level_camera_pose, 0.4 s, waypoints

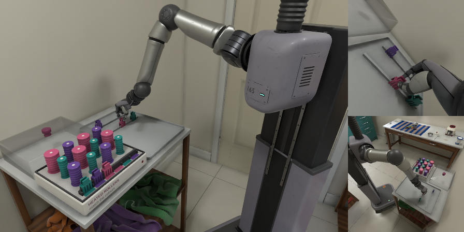R -236 474 919, -12 99 7, -84 -14 52, 2, tips 13 29 104, 14 51 105, 5 37 59, -8 34 52. Base. Camera 521, 0 45 89, 100 -1 0
R441619480488599507416486552002t500500500i500500500m500500500r500500500 B500500500

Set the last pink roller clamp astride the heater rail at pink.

R441608477488599507416486552000t501509497i501491497m500500496r500500497
